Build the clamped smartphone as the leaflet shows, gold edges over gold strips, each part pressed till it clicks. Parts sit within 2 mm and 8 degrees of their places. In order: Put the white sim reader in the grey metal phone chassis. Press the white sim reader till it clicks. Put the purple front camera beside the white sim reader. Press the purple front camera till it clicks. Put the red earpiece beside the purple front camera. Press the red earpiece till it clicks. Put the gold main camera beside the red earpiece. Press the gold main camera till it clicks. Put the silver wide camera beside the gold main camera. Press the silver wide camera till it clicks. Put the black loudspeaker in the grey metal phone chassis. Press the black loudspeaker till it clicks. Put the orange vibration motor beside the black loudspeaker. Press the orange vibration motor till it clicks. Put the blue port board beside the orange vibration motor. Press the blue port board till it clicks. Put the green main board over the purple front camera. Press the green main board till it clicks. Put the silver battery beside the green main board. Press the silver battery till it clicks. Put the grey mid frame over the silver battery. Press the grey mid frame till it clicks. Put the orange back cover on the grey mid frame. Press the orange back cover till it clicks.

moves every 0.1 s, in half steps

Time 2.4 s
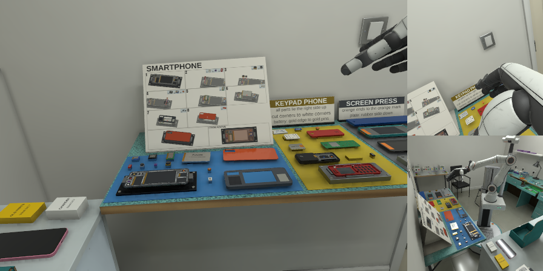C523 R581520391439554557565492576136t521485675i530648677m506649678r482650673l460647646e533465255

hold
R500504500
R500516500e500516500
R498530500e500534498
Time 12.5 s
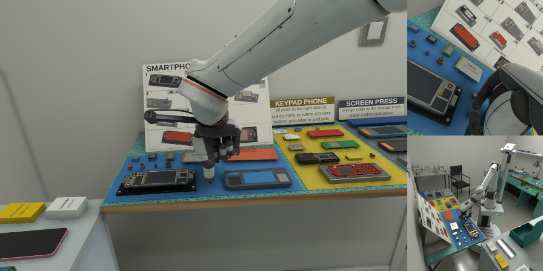C523 R499588394500600500512500599000t525553655i526580657m509562594r486558583l470558575e554484283

hold
hold
R500500500
hold
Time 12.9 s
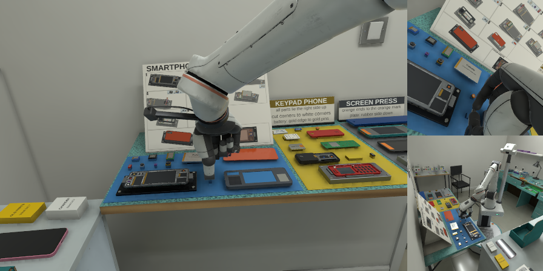C523 R499586394501600500511500599000t524553655i526580657m509563591r485559582l469559574e554484282

R498494500
R496486499
R480480498
R454478496
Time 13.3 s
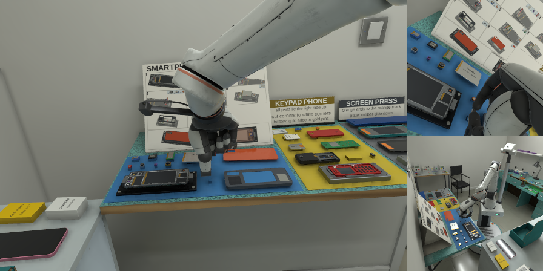C523 R497584394500600500512500599000t524553655i526580657m509563591r485559582l469559574e554484282

R428482493500500500500
R409484493
R400490491
R395496492
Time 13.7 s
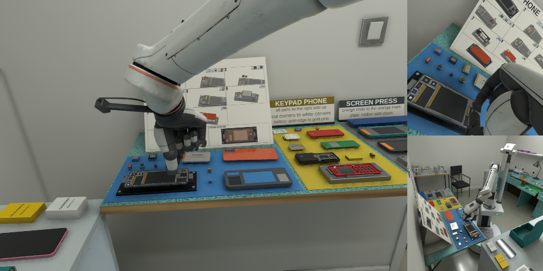C523 R475580392501600500512500599000t524553655i526580657m509563591r485559582l469559574e547485289

R397502493
R402508492
R410512491
R422514492
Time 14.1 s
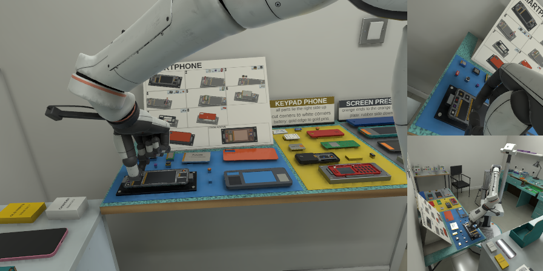C523 R454583390501600500512500599000t524553655i526580657m509563591r485559582l469559574e535488296

R446518495
R470522498
R486520499
R498514500
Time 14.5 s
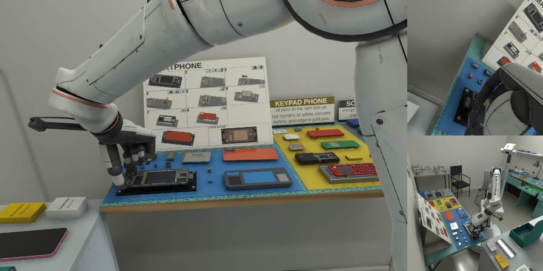C523 R447587390501600500512500599000t524553655i526580657m509563591r485559582l469559574e528491300

R502506498
hold
hold
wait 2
R504498499
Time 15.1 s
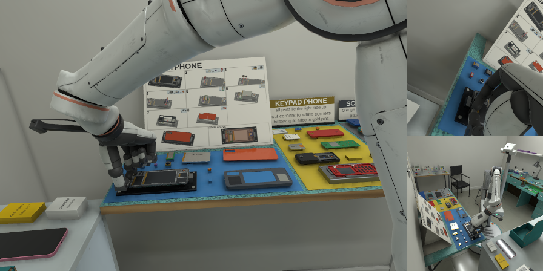C523 R447588390500600500512500599000t524553655i526580657m509563591r485559582l469559574e528491300

hold
Rt499504498r500501499
hold
hold
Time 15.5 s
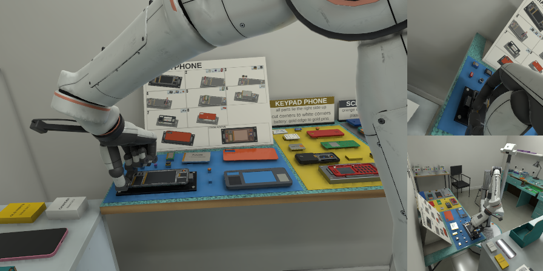C523 R448588390500600500512500599000t524553655i526580657m509563591r486560581l469559574e528491299

R502496498
R503496496
hold
R502500498
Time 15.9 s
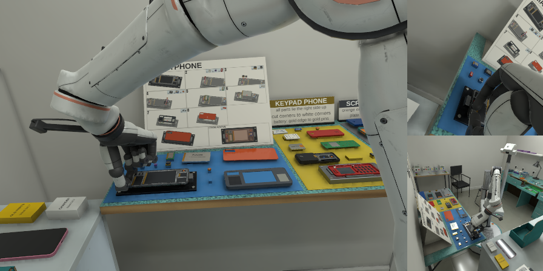C523 R448588389500600500512500599000t523553655i526580657m509563591r486560581l469559574e529491299

hold
hold
hold
Rt500502499i500498499
Rt500501500i500499500
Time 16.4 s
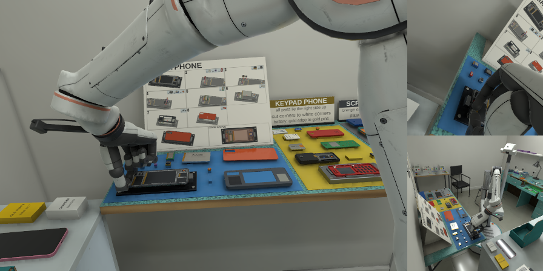C523 R448588389500600500512500599000t523552655i526579657m509563591r486560581l469559574e528491299

Rt500499500i500501500
Rt500498500i500502500
Rt500497500i499503500
R502498498i499504500m500500503r500499502l500499502
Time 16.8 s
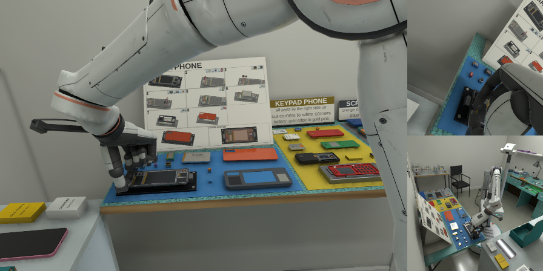C523 R448588390500600500512500599001t523550655i526582657m509563591r486560581l469559574e528491299

Rt501498500l501497504
Rm500499509r500498509l500499503
Rm500500506l501497505
Rt501500500m500501506r500500505l501498504
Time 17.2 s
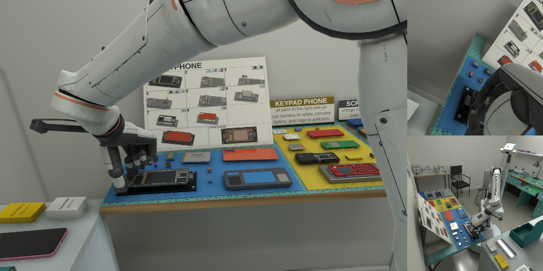C523 R448588390500600500512500599004t524549655i525585657m509562599r486558590l469555580e529491299

Rm500500503r500500503l501498504
R500496498m500500503r500500503
R500494498502500500500m500500503l501500502
R500490498m500500503r500499502
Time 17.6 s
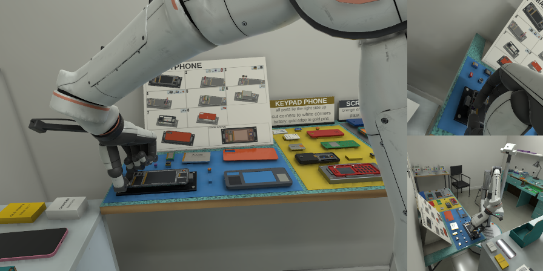C523 R448587389500600500512500599003t524549655i525585657m509562603r486558593l470554583e529491299

R502490490506500499500m500500503l500501502
R502494480513500499500
R503500478513500499500l500501501
R502502488509500498500
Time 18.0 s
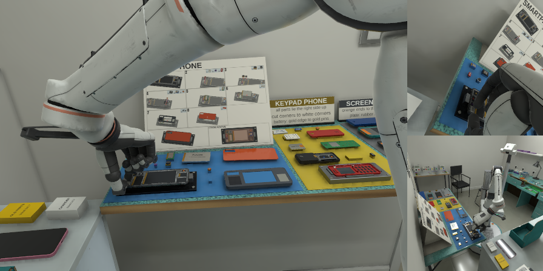C523 R448587386501600508512492599003t524549655i525585657m509562605r486557594l470555584e530490296

R501508496
R500516498
R502524500
R504530501
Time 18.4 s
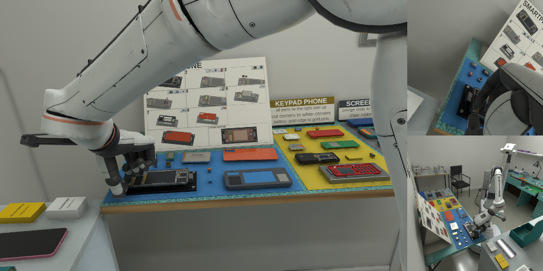C523 R448589387501600510512490599002t524549655i526583654m509562605r486557594l470555585e529490296

R504536499498500500500
R505538495i499503504
R503536495i499504507
R503532495i498504508
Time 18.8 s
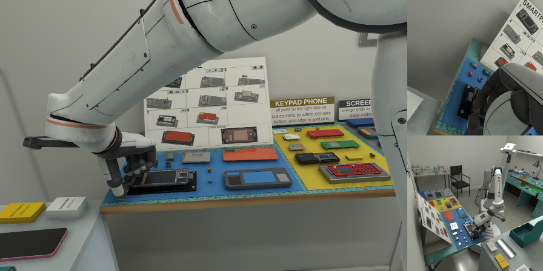C523 R448590387500599511512490599002t524549655i526582651m509562605r486557594l470555585e529490297

R504518493i498505509
R502498492i498506510
R505484495i498506509
R509474498
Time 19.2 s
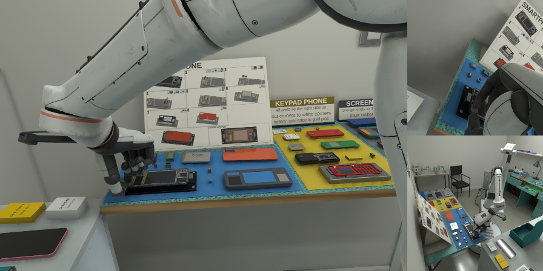C523 R448586386501600509511491599004t524549655i525587661m509562605r486557594l470555585e530490296

R513472499i499504503
R513478499i500498497
R511486498i501497495
Ri501497496
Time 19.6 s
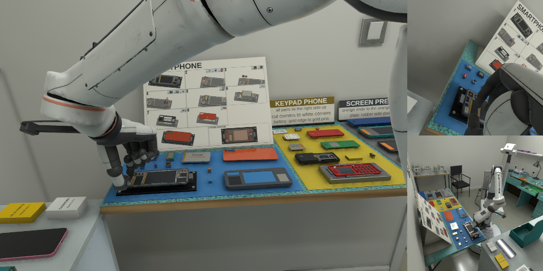C523 R450582386501600509511491599004t524549655i525585658m509562605r486557594l470555585e533489295

hold
hold
hold
R504496509
R510494520498500502500
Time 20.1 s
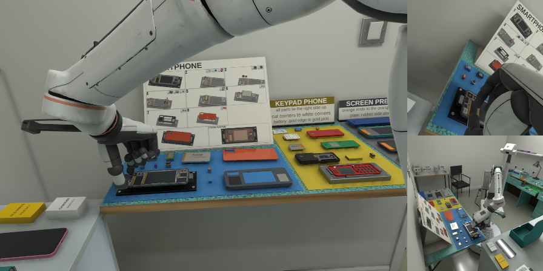C523 R450582387502600509511491599003t524549655i525585657m509562605r486557594l470555585e532489295

R517492536494500501500
R523488554492500500500
R530490572489500502500
R534494583487500503500
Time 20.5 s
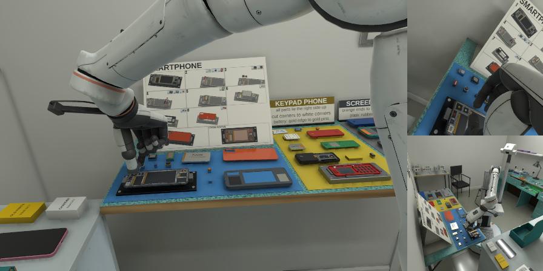C523 R455581398501600502511498599003t524549655i525585657m509562605r486557594l470555585e532490300

R532504580487500503500
R528512571489500502500
R525512556491500502500
R520508541496500501500
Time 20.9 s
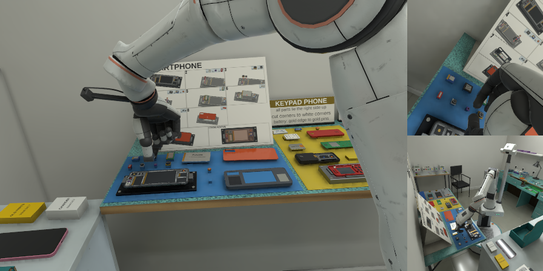C523 R460583413500600492511508599003t524549655i525585657m509562605r486557594l470555585e529494310

R513504527
R507504516
hold
hold
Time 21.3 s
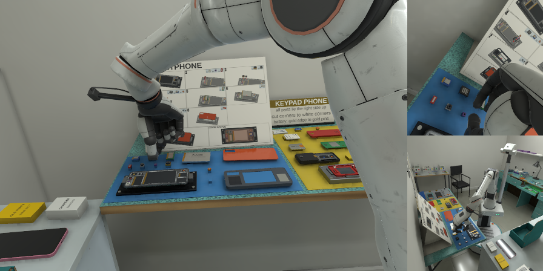C523 R462584418500600491511509599003t524549655i525585657m509562605r486557594l470555585e528495312

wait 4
R500498498
hold
hold
hold
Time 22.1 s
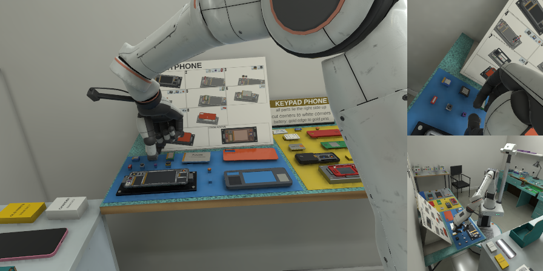C523 R462584418500600492511508599003t524549655i525585657m509562605r486557594l470555585e528495312

R498510498500502502500
R495522497500504502500
R494528499500506500500
R494524499500506500500
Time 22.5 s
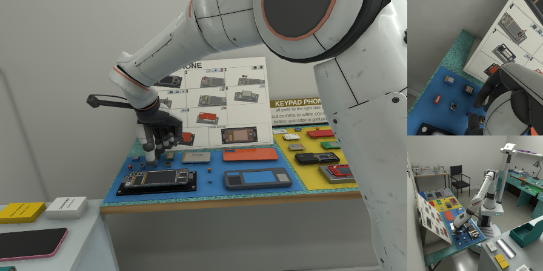C523 R461589418499600491514509599003t524549655i525585657m509562605r486557594l470555585e527496314

R496516497
R500510498
R502504498
R502502498
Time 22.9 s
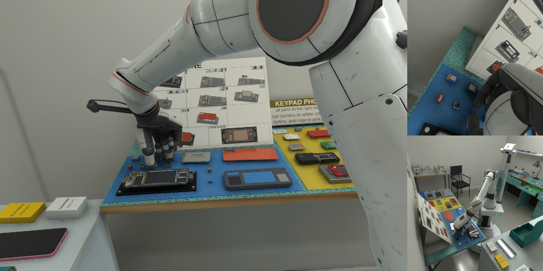C523 R460591417499600491515509598003t524549655i525585657m509562605r486557594l470555585e526497314

hold
hold
Rt500502500i500496500
Rt500504500i501494500
Rt500504500i501494500
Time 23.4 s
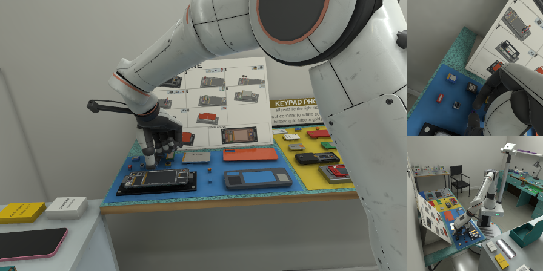C523 R460591417499600491515509598000t525551655i526581657m509562605r486557594l470555585e526497314

Rt500504499i501494499
Rt500504499i501494499
Rt500503500i500496500
Rt500500499i500499499r500500499
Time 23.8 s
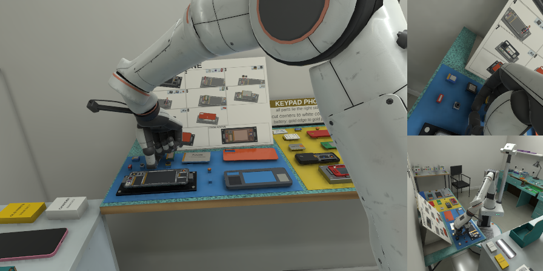C523 R460591417499600491515509598000t524554655i527576658m509562605r486557594l470555585e526497314

R500498498t500502498i500497498m500500497r500501497l500501497
R500494498i501497497m500499495r500500496l501501496
R500488498t501504498i501496498r500500496
R502482498m500500495r500500496l501501496
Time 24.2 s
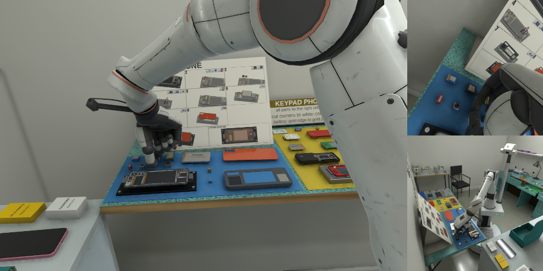C523 R460590417498600491515509598000t524553654i527576657m509561601r486557590l470556581e526497314

R502478500m500500495r500500496
R502478500i500496498m500500496r500501496l500501497
R500486498m500500496r500501496l500501497
hold
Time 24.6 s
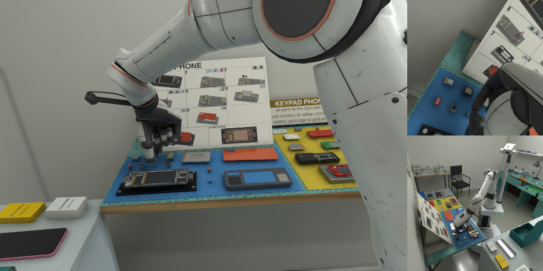C523 R460586417498600491515509598000t524553654i526576657m509561595r486558585l470558576e527496313

R500498498m500501497r499501497l500501497
hold
R502496498m500501498r500502498
R501488496
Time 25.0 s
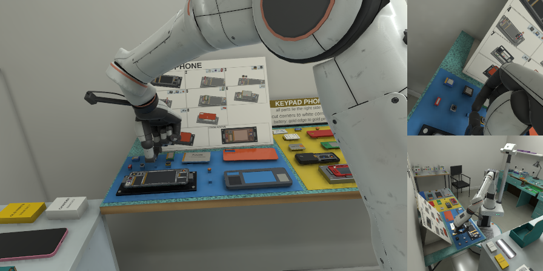C523 R460586417499600491515509598000t524553654i526576657m509563592r486559582l469559574e527496313

R496482489
R486478468498498500500
R476480448496496499500
R466486429496494499500
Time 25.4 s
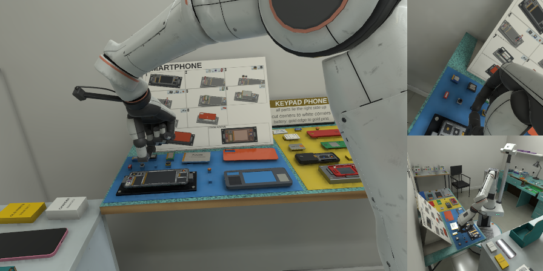C523 R457582411499600490514510599000t524553654i526576657m509563592r486560582l469559574e527495310

R459496422496492501500
R464504427496492501500
R472512439
R482520459496498499500
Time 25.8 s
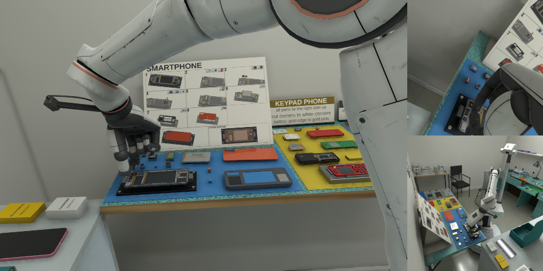C523 R449583395499599488509512599000t524553654i526576657m509563592r486560582l469559574e528492304

R492524480
R498518491498498502500
R501510496
hold
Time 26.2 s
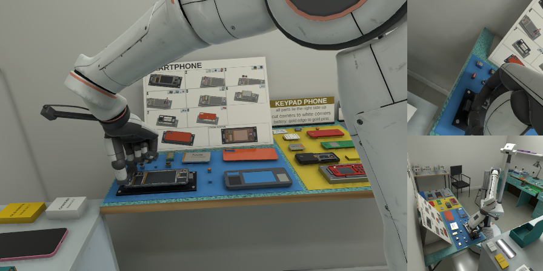C523 R448588393499599487508513599000t524553654i526576657m509563592r486560582l469559574e527493304

hold
hold
Rt500502499i500498499
Rt500499500i500499500
Ri500501500
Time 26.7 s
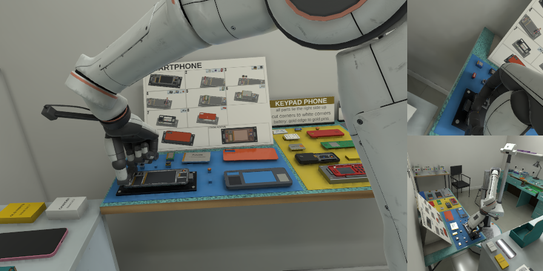C523 R448588393499599487508513599000t524553654i526576657m509563592r486560582l469559574e527493304

Rt500498500i500502500
Rt500497500i500503500
Rt500497500i499504500
Rt500492500i498512500m500498504r500498503l500499502
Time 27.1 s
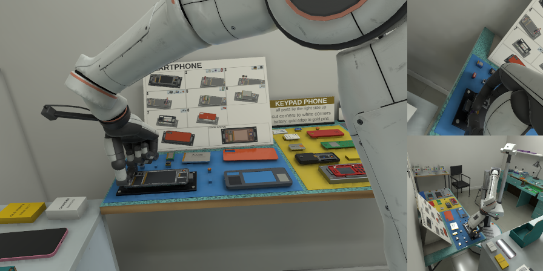C523 R448588393499599487508513599001t524549655i526580657m509563592r486560582l469559574e527493304

Rt500488500i498519499m500499507r500498506l500500505
R502498500t499484501i497524499m500500505r500499505l500499505
Rt496484509i495529505m499501508r500500503l500500504
Rt496486517i494537518m499500507r500500503
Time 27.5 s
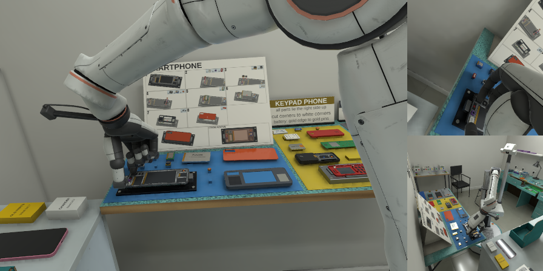C523 R447587392499599487508513599031t522530661i523604657m509562601r486558588l469558580e527492304

Rt498487519i497528522m500500506l500500502
Rt503494511i499525519r500500503l500500502
Rt501499504i500520511m500500501r500500503
Rt501501500r499500503l501499502
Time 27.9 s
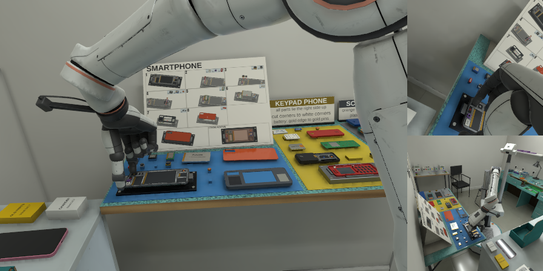C523 R447582393497600491507509599039t522522676i522603678m509562605r486558592l469558582e528491302

Rt501498501i500522503
Ri500525502r500499502
Rt499499500i500528501l500499501
Rt498500500i500530500
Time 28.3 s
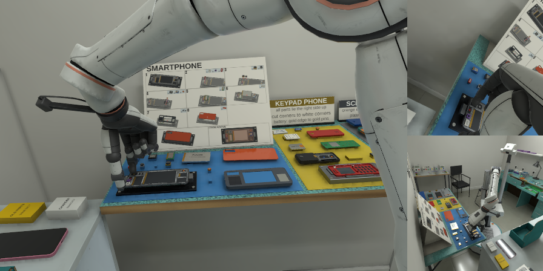C523 R447582393497600492508508599041t523520677i522602679m509562605r486557594l469556584e528491302

R504544499i499532500l501499501
R504542501i499534499
R504538501i499535499
R506532501i500535498
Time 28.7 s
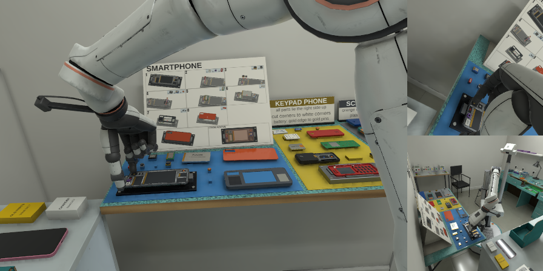C523 R447582392498600492507508599044t522520677i522609679m509562605r486557594l470556584e528491302

R506528501491502496500i500533498
R504522499495502497500i499532497
R504516491503502496500i499532497
R504510480513502495500i498530497
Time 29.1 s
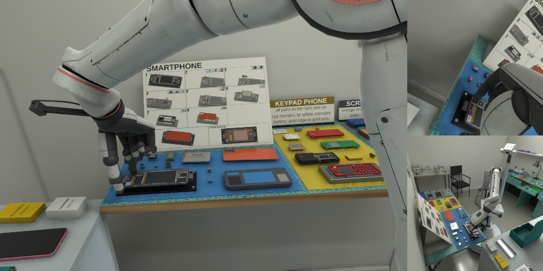C523 R447582390499600496509504600049t521520677i523618678m509562605r486557594l470556584e529491300

R504506472524504495500
R504500470529504496500i497521497
R501496465528502496500i499491501
R499494467523502497500i501476502
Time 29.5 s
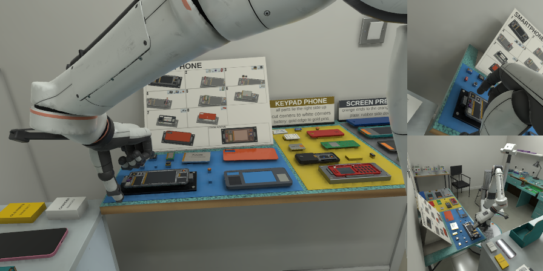C523 R447582384502599517511483598056t521520677i520632677m509562605r486557594l470556584e532489294

R498496473519502498500i501477502
R500498480513502499500i501487500
R501498488507500497500
R501498494502500498500
